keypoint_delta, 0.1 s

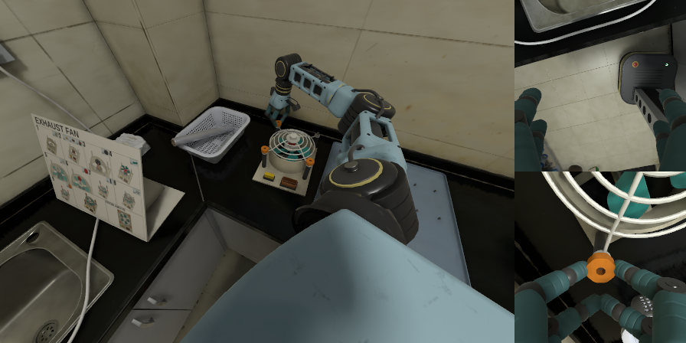R 80 448 645, -10 99 11, -75 0 -66, 19, tips 18 -17 130, 19 18 131, -19 5 126, -19 -5 125. L -396 268 -247, 0 100 0, 67 0 74, 112, tips 19 66 131, 19 -66 131, -19 -66 131, -19 66 131. Base. Head -48 51. Camera 564, 0 78 62, 100 0 0

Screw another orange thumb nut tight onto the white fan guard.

R500500500512499488523499533t500522490i500464480m500480486r500520487 L500500500 B500500500
